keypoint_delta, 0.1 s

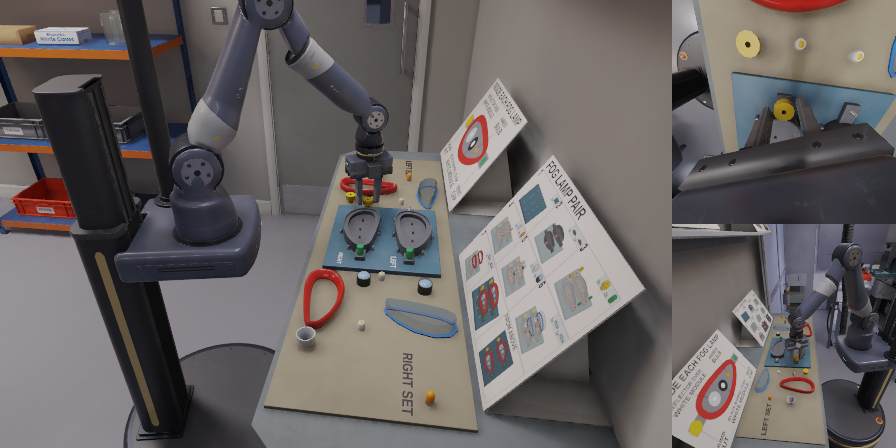R 80 564 1051, 0 100 1, 96 -1 29, 36. Base. Camera 625, 0 52 85, 100 1 0

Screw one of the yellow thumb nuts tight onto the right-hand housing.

R500500501513499474486499520
